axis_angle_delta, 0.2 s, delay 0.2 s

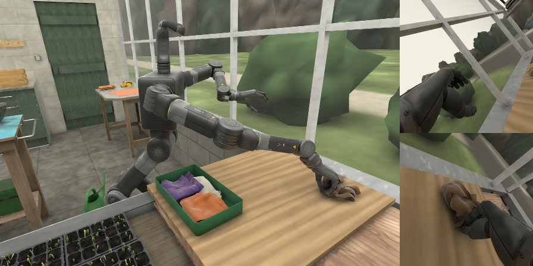R 707 -285 788, 2 0 -100, 100 -7 2, 0, tips 14 40 125, 22 51 126, 4 51 125, -12 47 122, -27 49 109. L 501 148 1032, 70 -9 -71, -70 10 -71, 60, tips 15 -9 124, 21 -84 126, 4 -84 125, -13 -85 122, -27 -87 109. Base. Camera 298 -1158 1379, -10 93 -36, 99 9 -4

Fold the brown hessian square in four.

right position: -0.2 0.1 0.2; rotation: -0.17 -0.99 0.00 0.8; thumb: 0.2 1.6 -0.5; index: -0.1 -0.9 -0.3; middle: 0.0 -0.3 -0.1; little: 0.0 0.0 0.0
left position: 0.0 0.0 0.0; gripper: 6.0; thumb: 0.0 0.0 0.0; index: 0.0 0.0 0.0; middle: 0.0 0.0 0.0; ring: 0.0 0.1 0.0; little: 0.0 0.0 0.0
base: 0.0 0.0 0.0
